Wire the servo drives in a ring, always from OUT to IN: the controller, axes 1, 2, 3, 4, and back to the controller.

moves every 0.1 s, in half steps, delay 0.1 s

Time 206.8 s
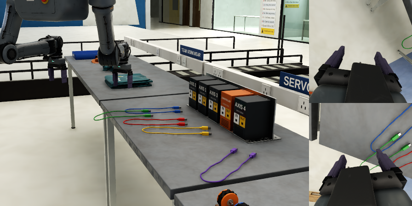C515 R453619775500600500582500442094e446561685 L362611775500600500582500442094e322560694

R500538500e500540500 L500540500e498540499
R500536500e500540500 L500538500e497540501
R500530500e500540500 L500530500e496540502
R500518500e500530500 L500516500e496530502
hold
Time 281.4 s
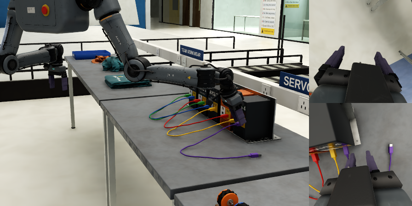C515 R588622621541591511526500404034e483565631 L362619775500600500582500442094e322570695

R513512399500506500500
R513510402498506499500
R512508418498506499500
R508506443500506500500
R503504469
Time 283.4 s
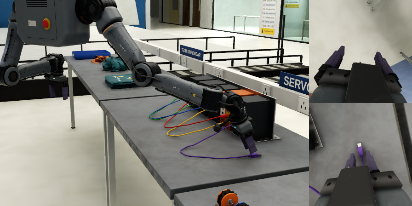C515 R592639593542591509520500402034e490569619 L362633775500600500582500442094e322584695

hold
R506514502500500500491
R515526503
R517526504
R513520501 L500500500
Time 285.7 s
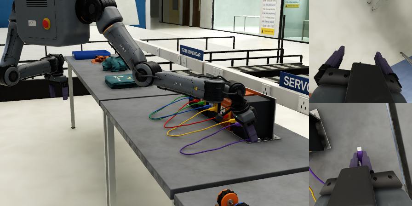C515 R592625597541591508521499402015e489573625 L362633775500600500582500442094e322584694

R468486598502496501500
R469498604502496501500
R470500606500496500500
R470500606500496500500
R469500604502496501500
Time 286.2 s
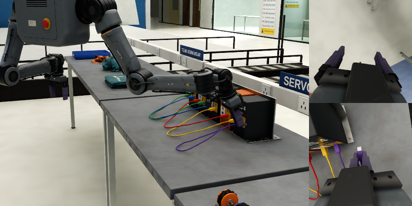C515 R584622621541591509524499403015e482581639 L362633775500600500582500442094e322584695

R470500602502496501500
R469500604500496500500
R469500604500496500500
R467500603500494500500
R468500601
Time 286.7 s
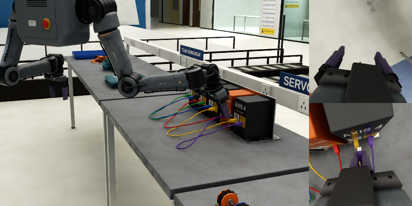C515 R575621653540591511528499404015e469588653 L362633775500600500582500442094e322584695

R471502600502496501500
R476514596502496501500
R483524586500496500500
R493532555
R504532524
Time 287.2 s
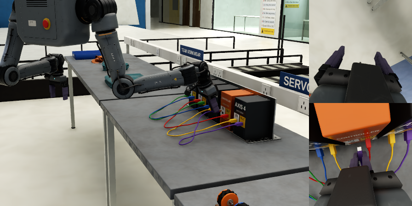C515 R569624677540591512531499405015e464589651 L362633775500600500582500442094e322584695

R506520506
hold
hold
R501500498
hold
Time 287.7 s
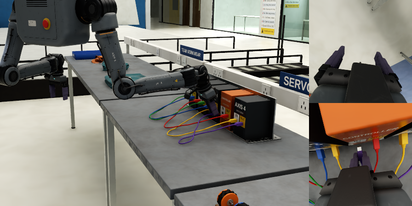C515 R569629680540591513531499405015e465589647 L362633775500600500582500442094e322584694

hold
hold
R509498504501498498500
R520496506
R525496506
R523496508
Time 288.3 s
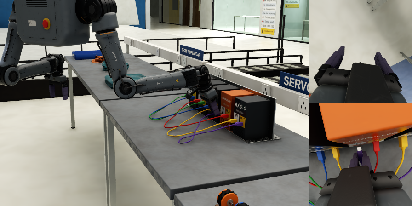C515 R572628680540591513532500405015e468588648 L362633775500600500582500442094e322584694

R523496508
R528496508
R534494510
R537494512
R536492511
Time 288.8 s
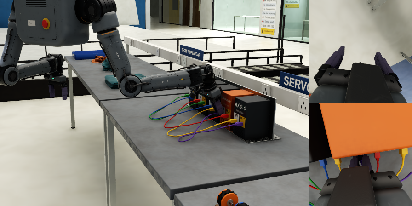C515 R576628682538592513532499405015e473586650 L361633775500600500582500442094e322584694

R534492510
R523494505
R511496502
R504496500
R500498500
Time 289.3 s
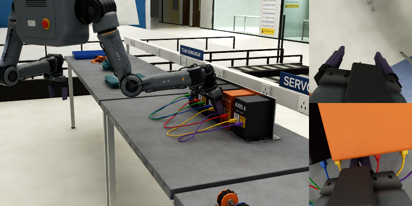C515 R576628682538592512532500405015e472587649 L362633775500600500582500442094e322584694

R500498500
hold
hold
R500496500501500498513
hold
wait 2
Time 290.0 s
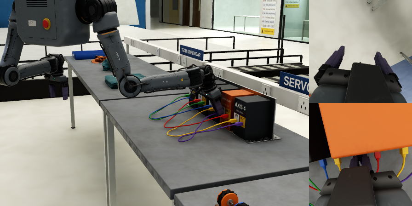C515 R576628682540591513532500405015e471587648 L362633775500600500582500442094e322584695

hold
hold
R497496498
R491484496
R480464494500500500529
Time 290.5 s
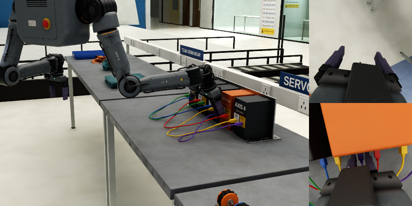C515 R575627682540590513532500405028e470587648 L362633775500600500582500442094e322584694

R464442489
R449434484
R439434480
R436436478
R436438478
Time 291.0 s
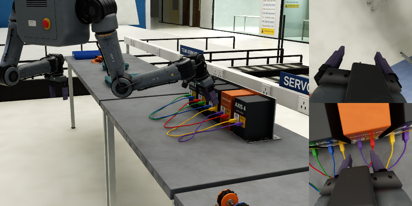C515 R565612678541590514532500405057e461589664 L362633775500600500582500442094e322584695

R445450482
R461466487
R479480491
R492492497
R498498499
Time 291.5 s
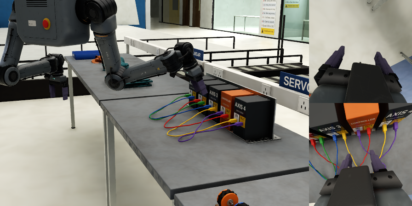C515 R552600674541590514532500405057e454585683 L362633775500600500582500442094e322584694

hold
hold
hold
hold
hold
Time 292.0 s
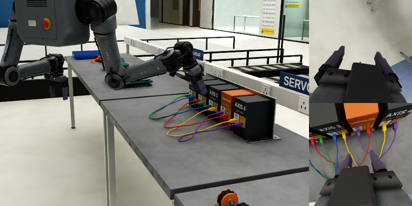C515 R552600674540590513532500405057e454585684 L362633775500600500582500442094e322584694

hold
hold
hold
hold
hold
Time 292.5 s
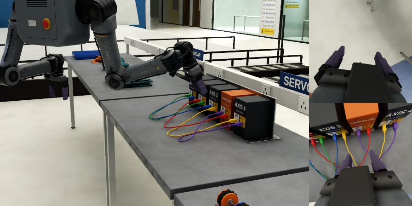C515 R552600674540590513532500405057e454585683 L362633775500600500582500442094e322584694

done
